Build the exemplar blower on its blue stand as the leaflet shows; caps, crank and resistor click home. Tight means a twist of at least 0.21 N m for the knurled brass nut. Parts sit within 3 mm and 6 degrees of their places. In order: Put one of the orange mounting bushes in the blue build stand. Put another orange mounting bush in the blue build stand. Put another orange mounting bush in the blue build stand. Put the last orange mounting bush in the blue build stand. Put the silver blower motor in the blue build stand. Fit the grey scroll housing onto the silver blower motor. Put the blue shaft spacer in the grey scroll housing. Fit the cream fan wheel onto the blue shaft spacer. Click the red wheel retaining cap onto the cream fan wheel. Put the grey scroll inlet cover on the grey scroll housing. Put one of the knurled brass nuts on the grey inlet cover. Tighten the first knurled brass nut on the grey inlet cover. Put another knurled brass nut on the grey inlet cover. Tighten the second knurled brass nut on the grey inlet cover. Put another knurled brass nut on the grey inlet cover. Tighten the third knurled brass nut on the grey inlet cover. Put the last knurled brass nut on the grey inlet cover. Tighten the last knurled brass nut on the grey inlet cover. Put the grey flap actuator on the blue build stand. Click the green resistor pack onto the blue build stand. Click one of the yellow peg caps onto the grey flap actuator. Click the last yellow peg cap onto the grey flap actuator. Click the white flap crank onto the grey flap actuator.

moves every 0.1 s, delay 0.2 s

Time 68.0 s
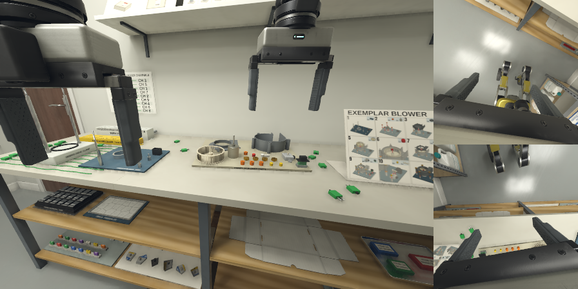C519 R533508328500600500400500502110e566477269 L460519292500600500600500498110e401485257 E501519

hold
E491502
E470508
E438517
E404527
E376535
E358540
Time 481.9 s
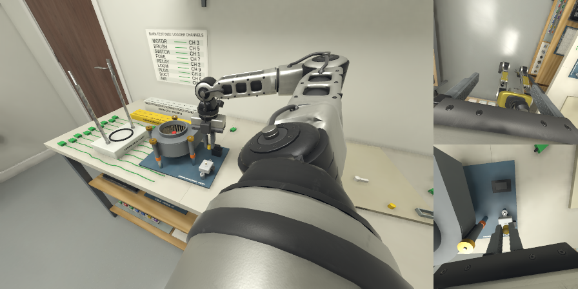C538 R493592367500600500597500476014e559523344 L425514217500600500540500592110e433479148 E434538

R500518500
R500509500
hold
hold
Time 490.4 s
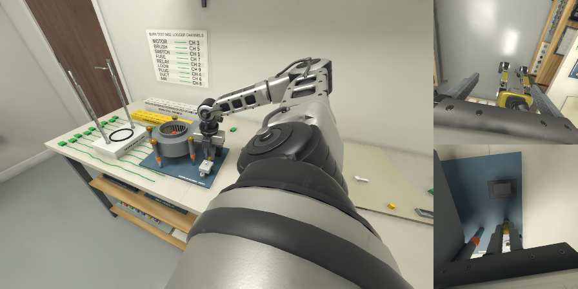C538 R493609369500600501597500477014e556526346 L425515217500600500540500592110e433479149 E434538

hold
R500508500
hold
R500508499
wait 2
R500502499
R500497499
R499492495
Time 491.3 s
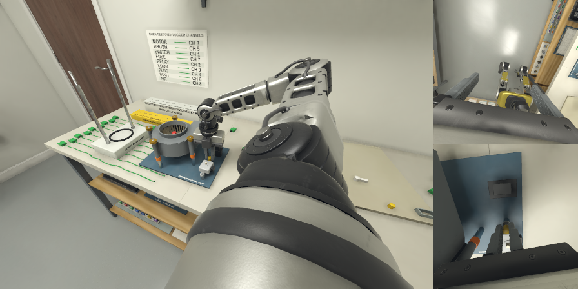C538 R493609369500600501597500477014e555526347 L425515217500600500540500592110e433479149 E434538

R499490492
R499494494
hold
hold
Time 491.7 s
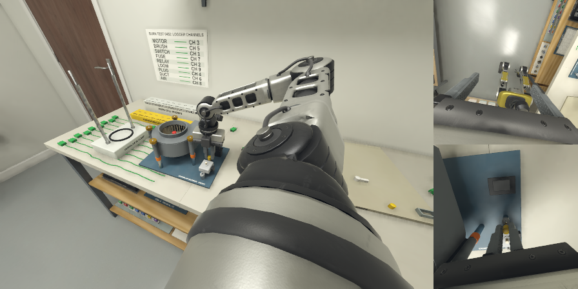C538 R493607367500600500597500477014e556525346 L425514217500600500540500592110e433479148 E434538

R500500500
hold
hold
R500500500
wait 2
R501504504
R502508508
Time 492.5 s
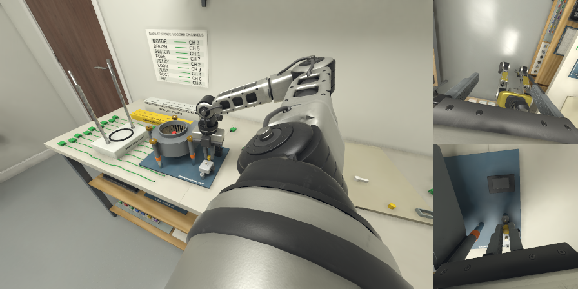C538 R493606366500600500597500477014e557525346 L425514217500600500540500592110e434479148 E434538

R501508507500501500500
R500506503
R500504500
R501504500
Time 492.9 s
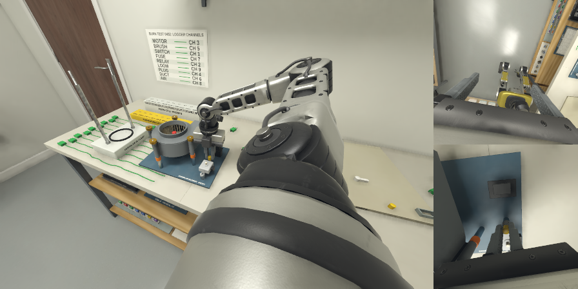C538 R493609369500600500597500476014e556526346 L425514217500600500540500592110e434479148 E434538

R501505500
R501507500
hold
hold
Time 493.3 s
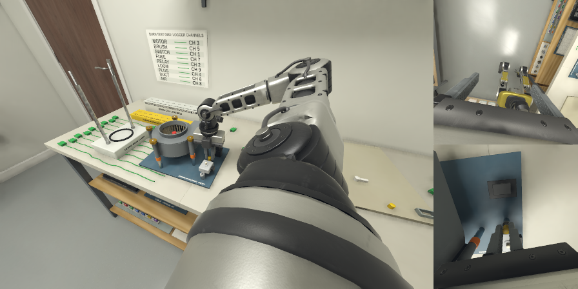C538 R493609369500600500597500476014e555526347 L425515217500600500540500592110e433479149 E434538

hold
R502505499
R502505500
hold
R501505501
R500505501
hold
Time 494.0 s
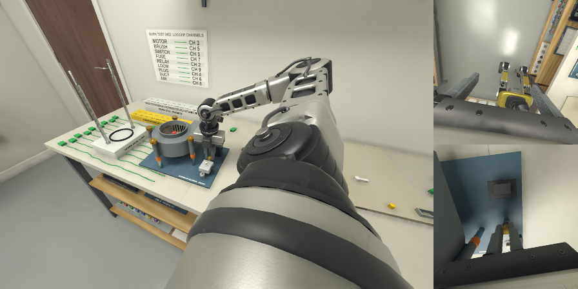C538 R493609369499600500597501476014e556526346 L425515217500600500540500592110e433479149 E434538

R499505500
hold
R500505499
hold
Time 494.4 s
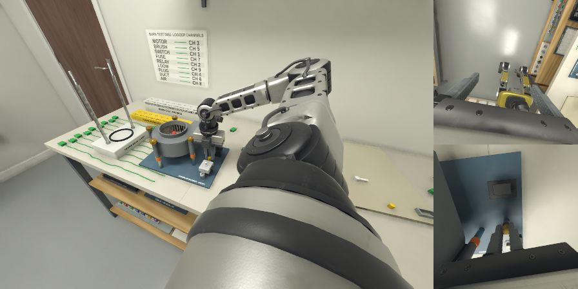C538 R493609369500600500597500476014e555526347 L425515217500600500540500592110e433479149 E434538

R501505498
R502505499
hold
R501506500
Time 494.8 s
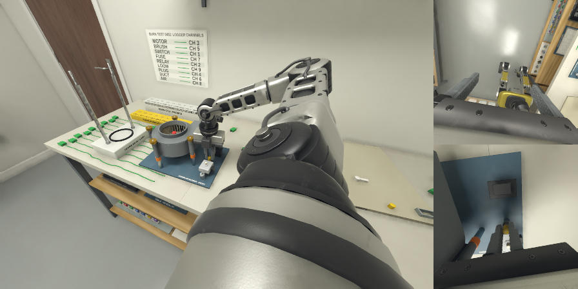C538 R493609369500600501597500476014e555526346 L425515217500600500540500592110e433479149 E434538

R501507500
hold
R501508500
hold
hold
R500508500
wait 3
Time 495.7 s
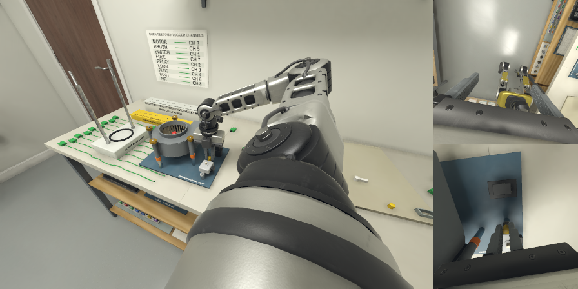C538 R493609369500600500597500476014e555526347 L425515217500600500540500592110e433479149 E434538

hold
R500502500
R500496499
R499492495
R498490492e504500498
R499494494
hold
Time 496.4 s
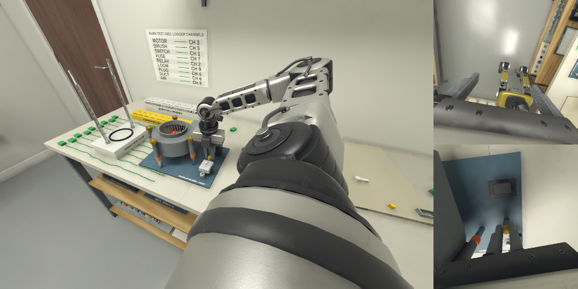C538 R493608368500600500597500476014e556525346 L425514217500600500540500592110e434479148 E434538

hold
hold
hold
hold
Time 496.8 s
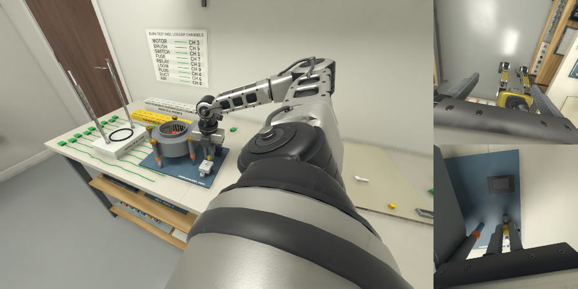C538 R493606367500600500597500476014e557526346 L425514217500600500540500592110e434479148 E434538

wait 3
R501505504
R502509507
R501508506
R501505502
R500504501
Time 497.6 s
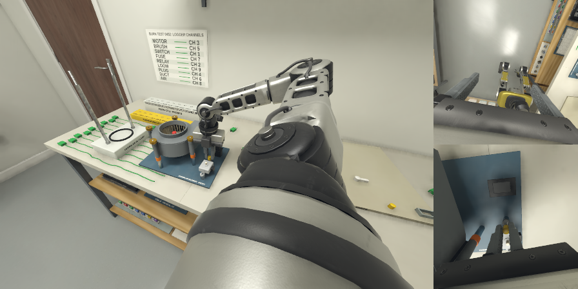C538 R493608368500600500597500476014e556526346 L425514217500600500540500592110e434479148 E434538

R500504500
R500506500
R500508500
hold
hold
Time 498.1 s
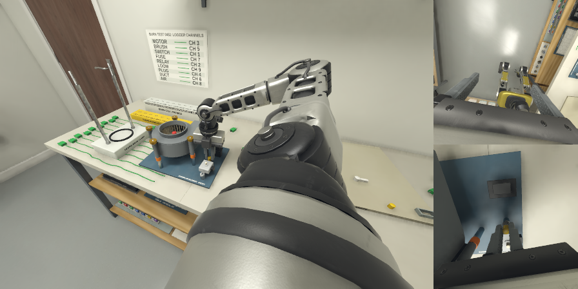C538 R493609369500600500597500476014e555527347 L425515217500600500540500592110e433479149 E434538

hold
R501507500
R501506500
hold
R501506501
hold
R500506502
R499506501
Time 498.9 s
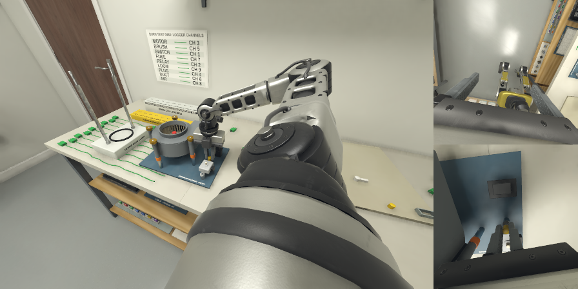C538 R493609369500600500597500476014e556526347 L425515217500600500540500592110e433479149 E434538

hold
R499506500
R499506499
R500506499
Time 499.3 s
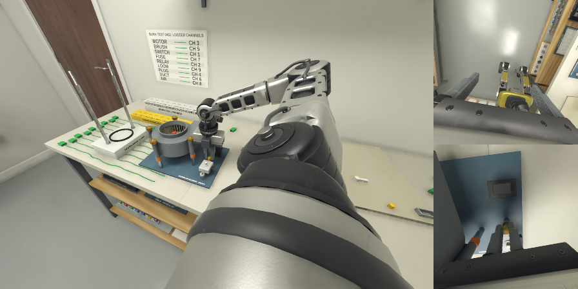C538 R493609369500600500597500476014e555527347 L425515217500600500540500592110e433479149 E434538

R501506499
hold
R502506499
R501507500
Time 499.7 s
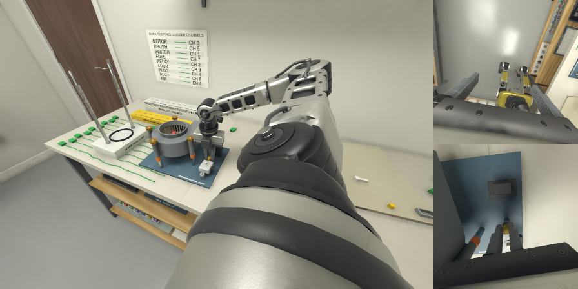C538 R493609369500600501597500476014e556526347 L425515217500600500540500592110e433479149 E434538

R500508500
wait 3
R499508500
hold
hold
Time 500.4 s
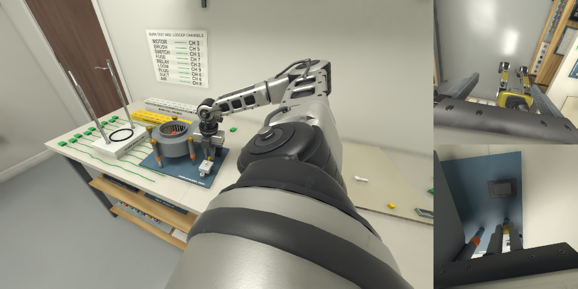C538 R493609369500600500597500476014e555527347 L425515217500600500540500592110e433479149 E434538

hold
R500502499
R500497499500500501500
R499493495501505504500
R498491493502508507500
R499495494501506505500
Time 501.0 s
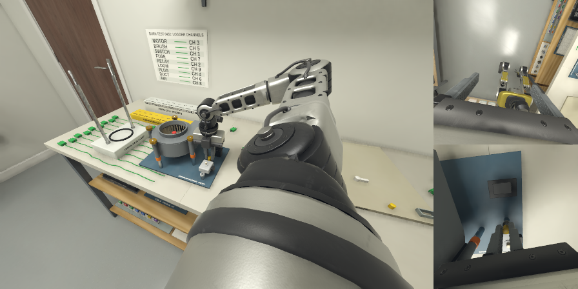C538 R493609368500600500597500476014e556526346 L425514217500600500540500592110e434479148 E434538

hold
hold
hold
hold
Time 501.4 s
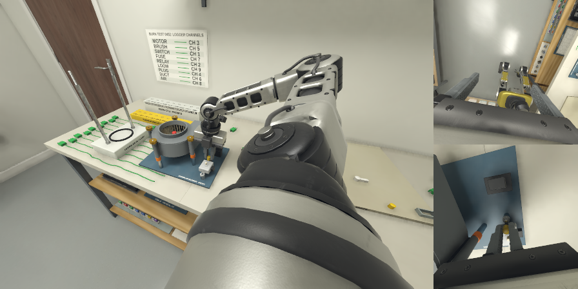C538 R493607367493600502595507468014e559524344 L425514217500600500540500592110e433479148 E434538

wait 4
R502503504
R504506508
R503507507
R501505503501501500500
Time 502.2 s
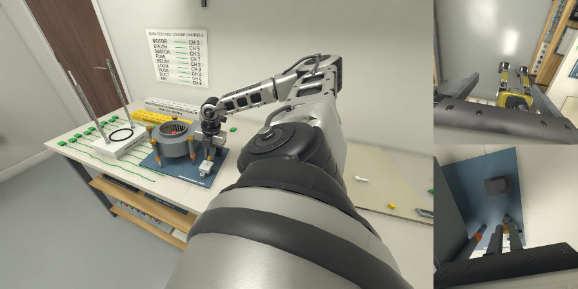C538 R493607367494600502595507468014e559524344 L425514217500600500540500592110e434479148 E434538

R500504500
R500504499
R500505500
R500507500
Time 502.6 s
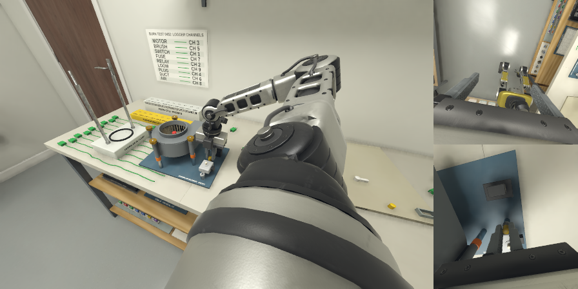C538 R494610369494600503594507467014e558524345 L425514217500600500540500592110e434479148 E434538

hold
hold
hold
R499504500
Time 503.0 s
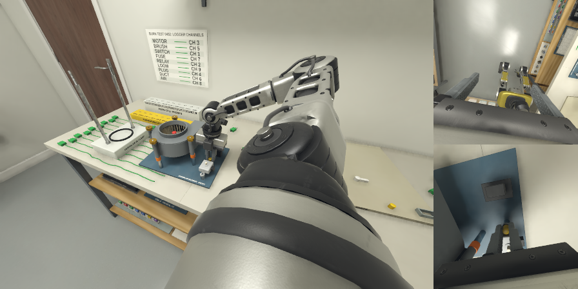C538 R494611369494600503594507467014e558524345 L425514217500600500540500592110e434479148 E434538

R499508500
R499510499
R499514500
R499517500
R499520500
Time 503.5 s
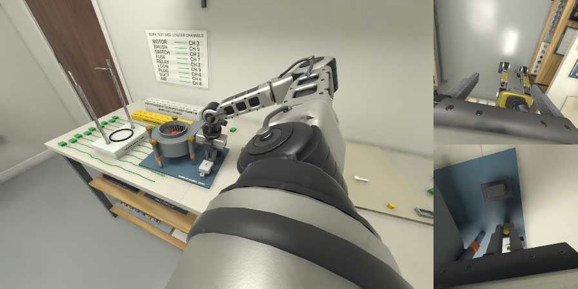C538 R494612370494600503594507467014e557525346 L425515217500600500540500592110e433479149 E434538

R499521499
hold
R499518499499499500500
hold
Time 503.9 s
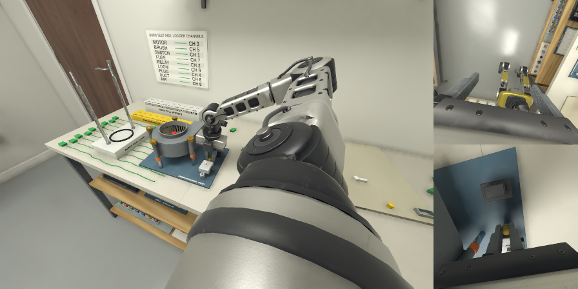C538 R493613370493600504594507467015e557525346 L425515217500600501540499592110e433479149 E434538

hold
R499513499
R499508499
R500504499
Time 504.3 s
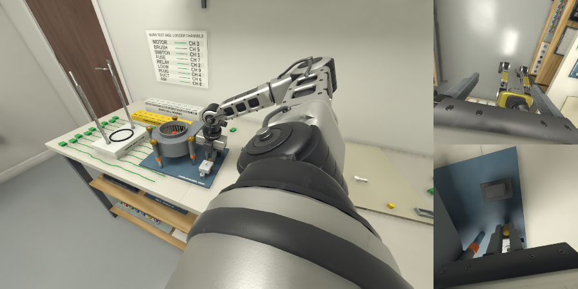C538 R493613370493600504594507468014e557525346 L425515217500600501540499592110e433479149 E434538

R500500499
R500499499
hold
hold
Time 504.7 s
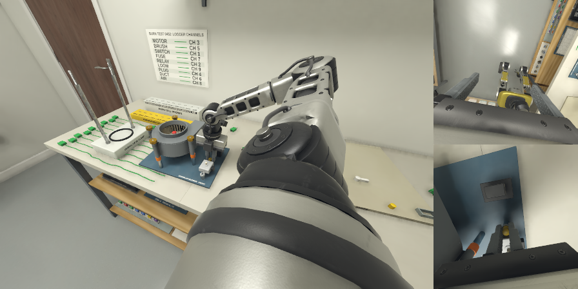C538 R494613369494600503594507468014e557525345 L425514217500600500540500592110e434479148 E434538

R499499499500500500511
hold
R500493500
R502486501
R511475500499500500500e514491490
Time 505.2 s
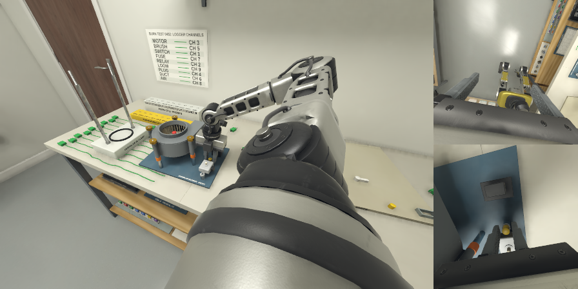C538 R493613369494600503594507468025e557525345 L425514217500600500540500592110e434479148 E434538

R521468499e521488484
R533468499499500499500
R540473500499500498500
R543476500499500498500
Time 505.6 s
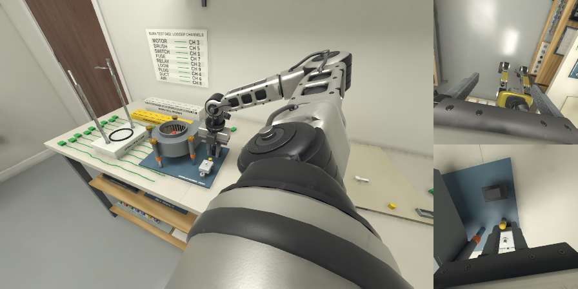C538 R498603369494600502594507468025e563521341 L425514217500600500540500592110e434479148 E434538

R543476499499500498500
R544476499499500498500
R543477500499500498500
R540479500499500498500e516491473
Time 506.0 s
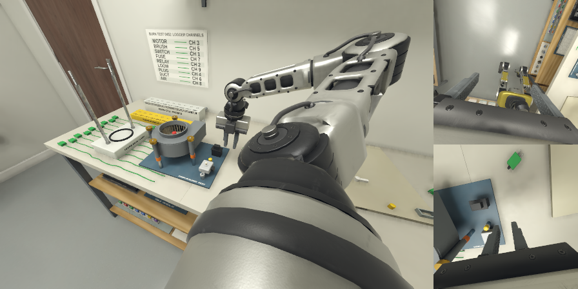C538 R516592369496600501595504468025e574513329 L425515217500600500540500592110e433479148 E434538

R536481500499500498500e514495476
R528485499
R520489499500500499500
R511494500
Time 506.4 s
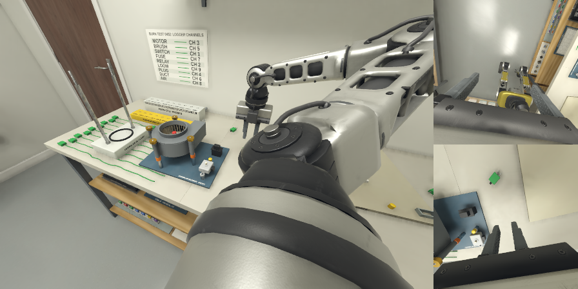C538 R533583368499600500595501468025e581508318 L425515217500600500540500592110e433479148 E434538

hold
hold
hold
B497500500
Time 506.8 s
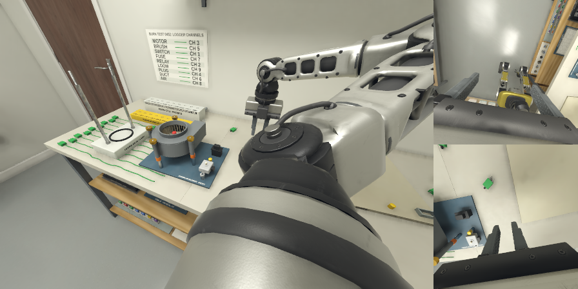C538 R538579368500600500595500468025e582507314 L425515217500600500540500592110e433479148 E434538

B491500499
B482500498
B472500497
B462500495
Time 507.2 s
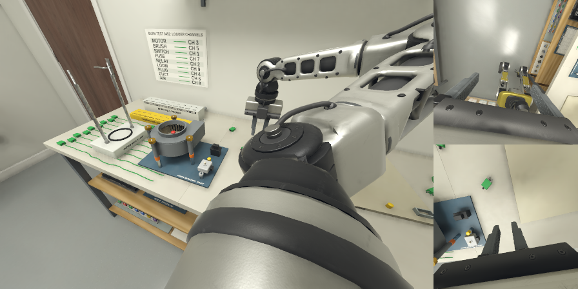C538 R538580368500600500595500468025e583507314 L425515217500600500540500592110e434479148 E434538

B454500494
B447500494
B441501494
B436501493
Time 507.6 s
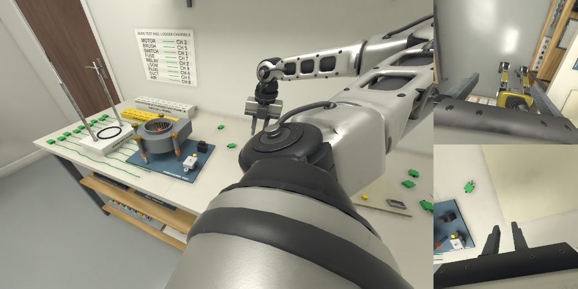C538 R538580368500600500595500468025e580507315 L425515217500600500540500592110e431479149 E434538

B432501492
B430500491
B429500491
B430500492
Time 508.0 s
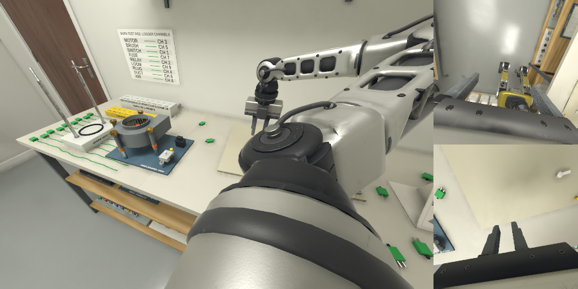C538 R538579368500600500595500468025e583507314 L425515217500600500540500592110e434479148 E434538

B432501492
B436501493
B440501493
B446500494
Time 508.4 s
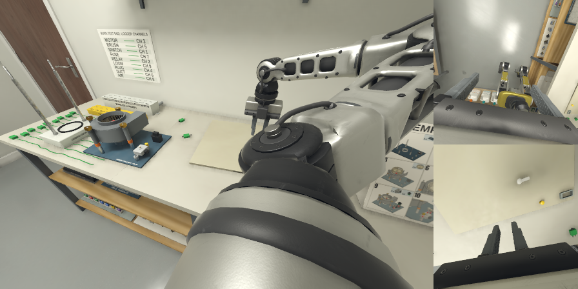C538 R538580368500600500595500468025e579507316 L425515217500600500540500592110e430479150 E434538

B453500494
B461500495
B470500496
B479500498
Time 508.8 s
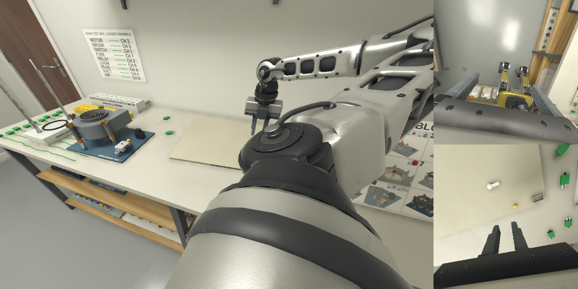C538 R538580368500600500595501468025e580507315 L425514217500600500540500592110e431479149 E434538

B489500499
hold
hold
hold
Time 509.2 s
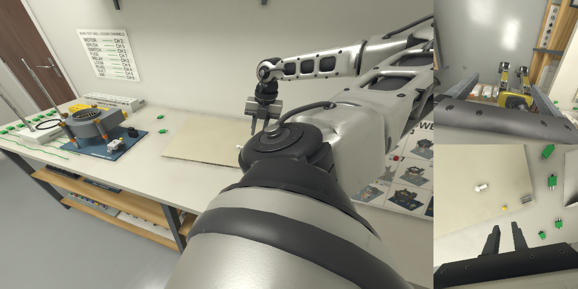C538 R538580368500600500595501468025e582507314 L425514217500600500540500592110e433479148 E434538

hold
hold
R499520501500500500504
R498539502
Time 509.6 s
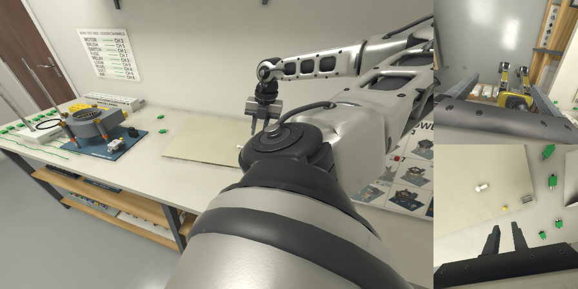C538 R538580368500600500595500468025e582507314 L425515217500600500540500592110e433479148 E434538

R498548502
R498547502e494513517
R498543502e493515518
R498537502
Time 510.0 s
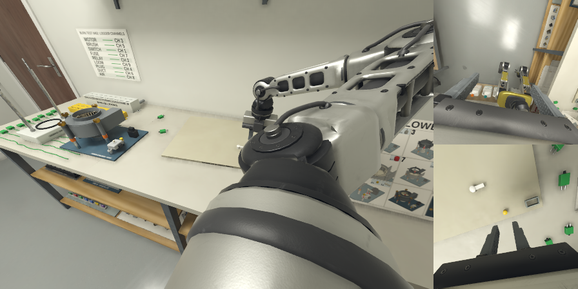C538 R538593369500600500595500468029e581509318 L425515217500600500540500592110e433479148 E434538

R500528501
R500519500
R500509500
R500503500
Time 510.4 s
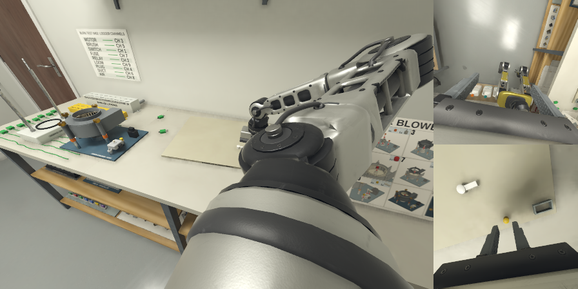C538 R537610369500600500595500468029e578514325 L425515217500600500540500592110e433479148 E434538

hold
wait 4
R499499500
hold
hold
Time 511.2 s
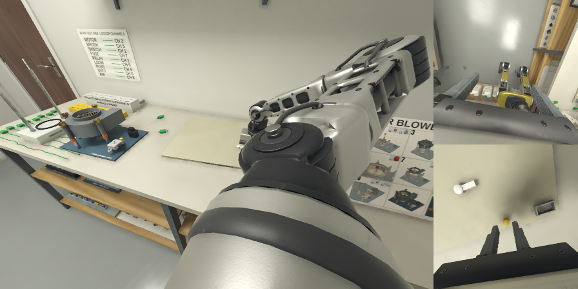C538 R537611369500600500595500468029e577515326 L425515217500600500540500592110e433479148 E434538

hold
R501511500
R501520499
R501519499
R501511500
